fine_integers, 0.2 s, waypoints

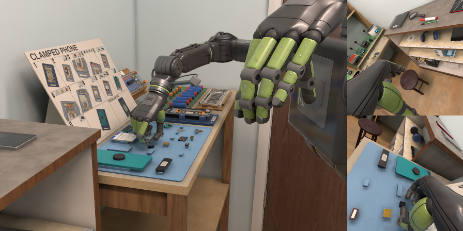R 460 -165 17, -1 1 -100, 60 80 0, 9, tips 17 30 107, 18 64 108, 7 43 74, -10 40 66, -21 39 60. L 296 370 277, 0 0 -100, -83 -55 0, 96, tips 15 12 123, 21 -106 124, 4 -106 125, -13 -107 122, -28 -104 102. Base. Camera 439 792 388, -4 -96 -29, -100 4 1
45981,-16506,1683,-9848,-29710,-30,854,1746,3015,10663,1757,6425,10769,668,4312,7429,-984,4048,6562,-2133,3888,5960,29600,36958,27680,-27650,14803,1,9600,1507,1198,12309,2108,-10566,12423,399,-10620,12530,-1252,-10690,12154,-2812,-10439,10221,0,0,0

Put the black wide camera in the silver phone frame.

46199,-16327,808,-9845,-29708,-36,861,1751,3009,10661,1740,6470,10759,666,4320,7447,-988,4068,6540,-2070,3872,5935,29635,36961,27670,-27645,14801,-1,9600,1507,1197,12309,2108,-10565,12424,400,-10619,12530,-1252,-10689,12154,-2812,-10439,10221,2,4,0
